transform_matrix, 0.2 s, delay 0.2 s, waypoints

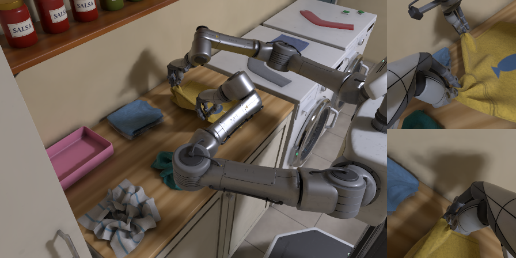R 845 -104 103, 9 -1 -100, 99 -12 9, 0, tips 20 58 129, 26 63 136, 6 50 130, -11 54 132. L 613 14 114, 9 0 -100, -100 2 -9, 0, tips 19 -52 131, 29 -62 136, 6 -62 135, -11 -55 131. Base. Camera 128 864 915, 41 -63 -67, -84 -54 0
right matrix: 0.125 0.988 0.092 0.845 0.992 -0.124 -0.014 -0.104 -0.003 0.093 -0.996 0.103; gripper: 0.000; thumb: 0.020 0.058 0.129; index: 0.026 0.063 0.136; middle: 0.006 0.050 0.130; ring: -0.011 0.054 0.132
left matrix: -0.023 -0.996 0.090 0.613 -1.000 0.023 -0.003 0.014 0.001 -0.091 -0.996 0.114; gripper: 0.000; thumb: 0.019 -0.052 0.131; index: 0.029 -0.062 0.136; middle: 0.006 -0.062 0.135; ring: -0.011 -0.055 0.131
base: 0.000 0.000 0.000

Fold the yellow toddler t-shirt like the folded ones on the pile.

right matrix: 0.160 0.980 0.114 0.831 0.987 -0.158 -0.023 -0.137 -0.004 0.117 -0.993 0.123; thumb: 0.022 0.079 0.116; index: 0.021 0.038 0.125; ring: -0.011 0.055 0.132
left matrix: -0.133 -0.981 0.139 0.615 -0.991 0.132 -0.019 0.010 0.000 -0.141 -0.990 0.139; thumb: 0.022 -0.080 0.115; index: 0.021 -0.040 0.126; middle: 0.006 -0.050 0.130
